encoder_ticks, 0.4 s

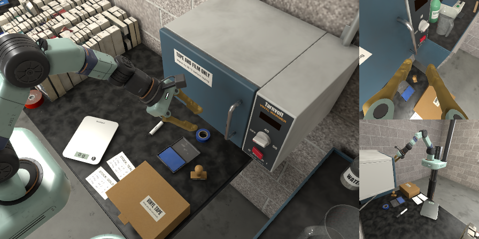R joints 5 32 103 -79 31 -51, 470 -152 1192, 48 -55 -68, -86 -45 -23, 34. Torso joints 940. Camera 143 -479 1795, 39 46 -80, 73 -69 -3
2110,2416,3224,1154,2401,1465,34,940

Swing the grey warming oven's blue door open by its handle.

2181,2455,3215,909,2298,1464,34,940
